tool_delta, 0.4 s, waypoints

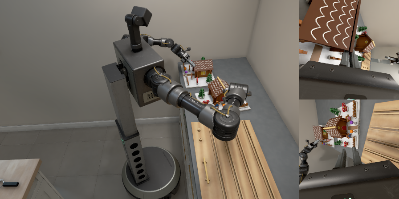R 378 922 964, 6 77 64, 31 59 -74, 19. L 270 1055 1545, 66 49 -57, 2 -77 -64, 6. Base. Camera 1189, -7 67 74, 100 10 0

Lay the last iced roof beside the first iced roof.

R500500500 L497496503500500500497
